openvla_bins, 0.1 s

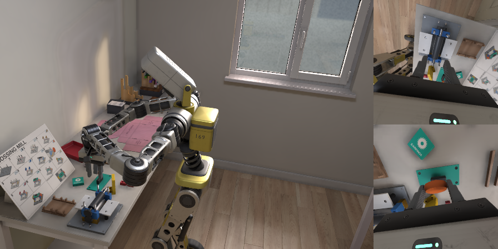R -457 226 1694, -18 87 45, 17 -43 89, 53. L -395 218 1416, -6 89 45, -97 -16 18, 40. Base. Camera 1072, 6 -90 -44

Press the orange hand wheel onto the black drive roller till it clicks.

131 129 124 129 111 128 97 128 128 128 128 128 128 93 128 128 128
